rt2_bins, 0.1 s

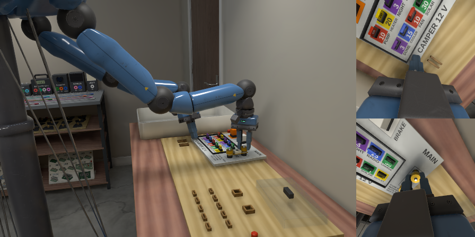R 573 -477 68, 0 0 -100, 41 -91 0, 24. L 564 -205 44, -3 -37 -93, -99 10 -1, 0. Base. Camera -293 -1116 497, 62 74 -28, 76 -65 -4

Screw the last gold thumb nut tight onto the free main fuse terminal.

0 128 128 128 128 128 86 255 128 128 128 128 128 128 255 128 128 128
